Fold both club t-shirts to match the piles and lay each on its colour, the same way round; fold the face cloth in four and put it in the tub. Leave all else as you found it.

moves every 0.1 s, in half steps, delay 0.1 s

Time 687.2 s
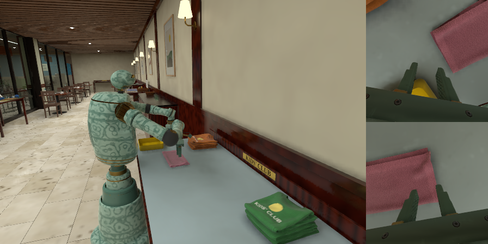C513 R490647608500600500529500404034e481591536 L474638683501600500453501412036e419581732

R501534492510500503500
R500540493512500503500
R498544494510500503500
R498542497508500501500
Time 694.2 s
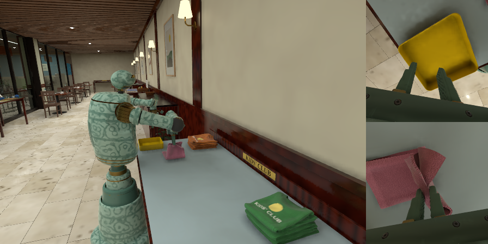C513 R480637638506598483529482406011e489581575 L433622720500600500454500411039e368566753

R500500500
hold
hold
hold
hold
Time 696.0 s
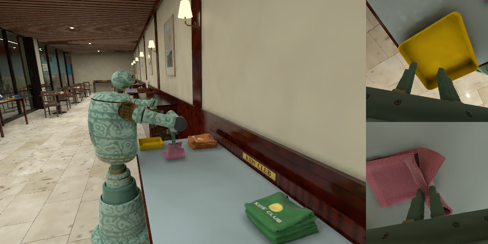C513 R480637638505598483529482406011e494580576 L433622720499600500453500412039e370569757

R509500453500510500500 L536498468499510498500 B500507523
R509498455500508500500 L534500469499508498500 B500507521
R508498458500508500500 L532500470502508499500 B501507519
R508500464498508501500 L527500476502508499500 B501506517
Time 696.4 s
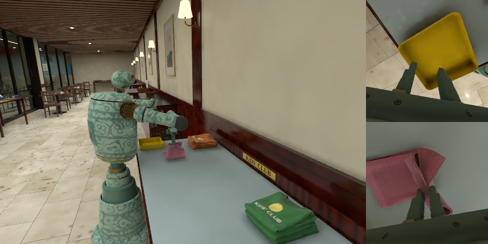C513 R480637638505598483529483406011e496579577 L433622720499600500453499412039e370570757

R507500470498506501500 L523498480500506500500 B501505515
R506500475500504500500 L519498483500504500500 B500504512
R504498482 L515498486 B500503509
R503498488500502500500 L508498491500502500500 B500502506
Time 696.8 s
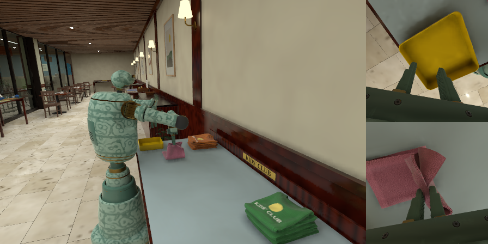C513 R480637638505598483529482406011e497578577 L433622721499600500453500412039e370570758

L504498495
R500500497
hold
hold
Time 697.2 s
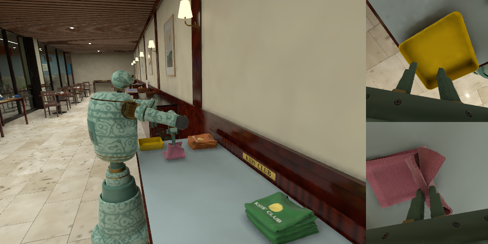C513 R480637638505598483529482406011e497578577 L433622721499600500453500411039e370570758

hold
hold
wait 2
R497500510497500500500
R494500522493500498500
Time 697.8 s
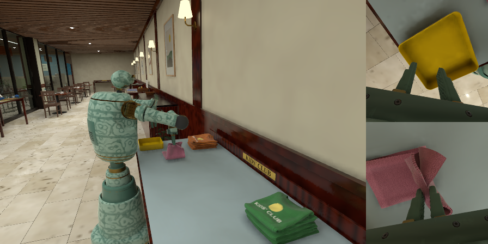C513 R480637638505598483529482406011e497578577 L433622720499600500453500412039e370570758

R492500532492500496500
R490502536489500496500
R491504537488500494500
R489506539486500495500
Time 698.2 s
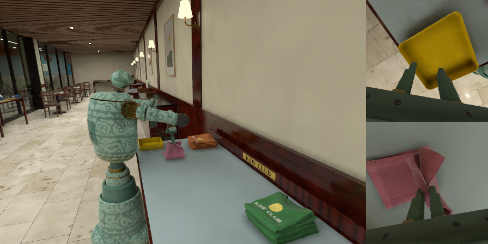C513 R478637645507597476529475408011e497577588 L433622720499600500453500412039e370570758

R489508539486500495500
R488512540485500494500
R489518539482500493500
R488526534481500495500
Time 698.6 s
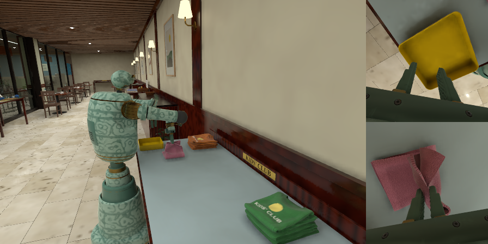C513 R476640653511593465527463411012e496575603 L433622720499600500453500412039e370570758

R490532530482500493500e470518566
R491534527482500493500e468524560
R491532525484500495500
R493530520485498494500
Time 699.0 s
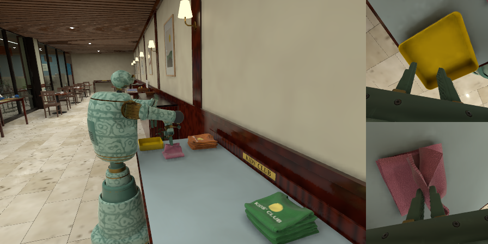C513 R474647659514587452525450417012e490578618 L433622720499600500453500412039e370570758

R495526516486498495500
R496526511488500497500
R496522508490500497500
R496516505492500496500
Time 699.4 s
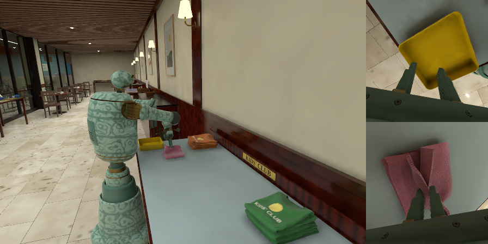C513 R473653663517581443524441423012e483582628 L433622721499600500453500412039e370570758

R498508504
hold
R499500498
hold
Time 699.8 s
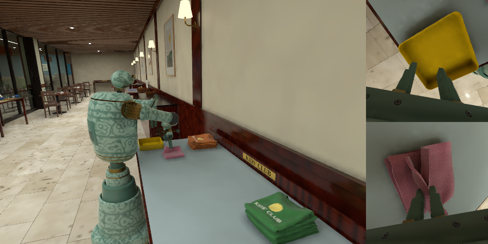C513 R473654663518579441523438425012e480583631 L433622721499600500453500412039e370570758

hold
hold
R498506501497500500500
R500512503496500498500
R498516504496500498500
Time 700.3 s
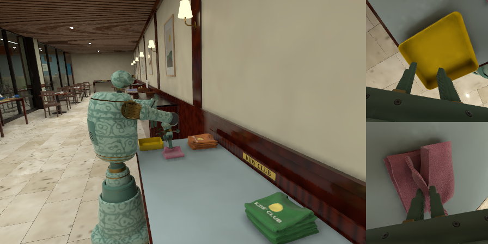C513 R473655663518578441523438425012e480584631 L433622720499600500453500412039e370570758

R500514503496500498500
R498508501
hold
hold
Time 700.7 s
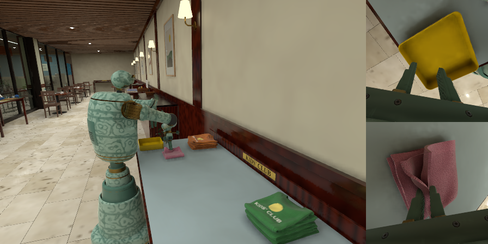C513 R473658664519576438523435427012e477586633 L433622721499600500453500412039e370570758

hold
hold
R499498506500500500513
R497496512500500500514
R493496520503500500500
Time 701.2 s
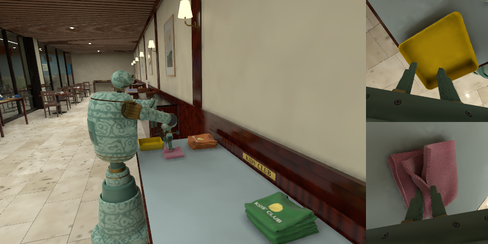C513 R473658665519577438523436427024e477586634 L433622721499600500453500412039e370570758

R491498525506498501500
R491500527507500502500
R490500530507500502500
R488500534510500503500
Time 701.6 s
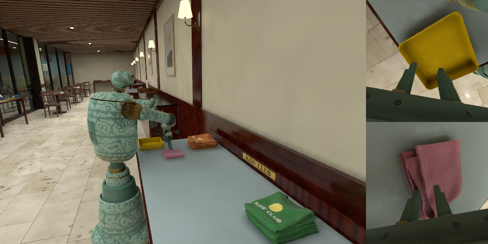C513 R471657669518578441523438425026e474586636 L433622721499600500453500412039e370570758

R488500537510500503500
R491498527511500504500e493508500
R494496515512500503500
R498492507515500503500
